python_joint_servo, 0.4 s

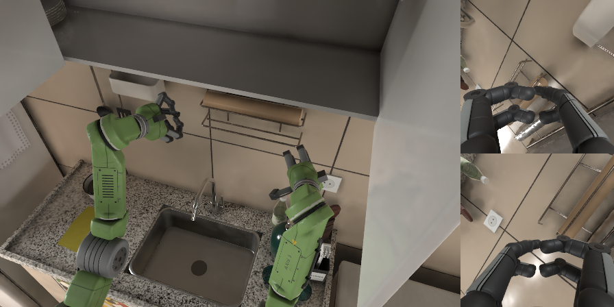R joints 6 53 34 70 158 112 106, 764 -209 1509, 91 15 -39, 24 58 78, 0, tips 0 0 147, 18 11 109, -18 11 109, -18 -11 109. L joints 2 66 33 57 156 111 -4, 777 166 1569, 89 -18 -41, 44 53 72, 0, tips 0 0 147, 18 -11 108, -18 -11 108, -18 11 108. Torso joints 827. Camera 136 -211 2155, 66 22 -72, 32 -95 0
right.servo_j([0.106, 0.931, 0.595, 1.230, 2.750, 1.949, 1.844])
right.gripper.move(0.000)
right.move_thumb(0.000, 0.000, 0.147)
right.move_index(0.018, 0.011, 0.109)
right.move_middle(-0.018, 0.011, 0.109)
right.move_ring(-0.018, -0.011, 0.109)
left.servo_j([0.031, 1.155, 0.579, 1.002, 2.718, 1.944, -0.071])
left.gripper.move(0.000)
left.move_thumb(0.000, 0.000, 0.147)
left.move_index(0.018, -0.011, 0.108)
left.move_middle(-0.018, -0.011, 0.108)
left.move_ring(-0.018, 0.011, 0.108)
torso.move(0.827)

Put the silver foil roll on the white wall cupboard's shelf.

right.servo_j([0.024, 1.067, 0.563, 1.139, 2.674, 1.722, 1.499])
right.move_thumb(0.000, 0.000, 0.146)
left.servo_j([-0.035, 1.202, 0.497, 1.055, 2.681, 1.708, 0.572])
left.move_middle(-0.018, -0.011, 0.109)
left.move_ring(-0.018, 0.011, 0.109)
